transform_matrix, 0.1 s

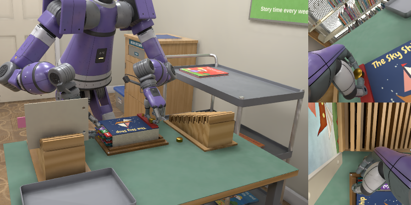R 392 -256 92, 66 57 -50, -38 -32 -87, 27, tips 15 26 124, 21 68 125, 4 68 125, -12 69 122. L 428 -16 76, -1 0 -100, -99 16 1, 11, tips 18 -28 107, 18 -64 108, 6 -45 63, -10 -43 56. Base. Camera 1275 -801 538, -70 65 -31, 67 74 4
right matrix: 0.652 -0.378 0.657 0.392 -0.758 -0.324 0.566 -0.256 -0.001 -0.867 -0.498 0.092; gripper: 0.027; thumb: 0.015 0.026 0.124; index: 0.021 0.068 0.125; middle: 0.004 0.068 0.125; ring: -0.012 0.069 0.122
left matrix: -0.159 -0.987 -0.006 0.428 -0.987 0.159 -0.002 -0.016 0.003 0.006 -1.000 0.076; gripper: 0.011; thumb: 0.018 -0.028 0.107; index: 0.018 -0.064 0.108; middle: 0.006 -0.045 0.063; ring: -0.010 -0.043 0.056
base: 0.000 0.000 0.000

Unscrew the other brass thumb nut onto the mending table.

right gripper: 0.028; index: 0.021 0.069 0.125
left matrix: 0.355 -0.935 -0.004 0.427 -0.935 -0.355 0.008 -0.016 -0.009 0.001 -1.000 0.074; gripper: 0.000; thumb: 0.018 -0.035 0.104; index: 0.019 -0.055 0.104; ring: -0.010 -0.042 0.056
